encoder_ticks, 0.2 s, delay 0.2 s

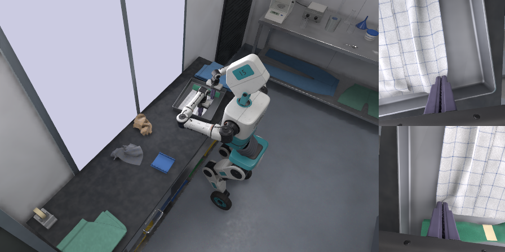R joints 104 53 -114 112 93 -75 -40, 422 -244 27, 0 0 -100, 99 12 0, 2. L joints 79 11 -84 98 80 -96 3, 395 -16 29, 1 0 -100, -99 -12 -1, 2. Torso joints 252. Base. Camera -290 1231 1639, 33 -53 -78, -81 -58 6
3235,2651,755,3326,3112,1189,1592,2,2949,2172,1096,3166,2953,959,2086,2,252,0,0,2048

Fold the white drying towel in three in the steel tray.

3251,2631,777,3286,3147,1155,1569,0,2974,2165,1118,3132,2980,936,2059,0,252,0,0,2048
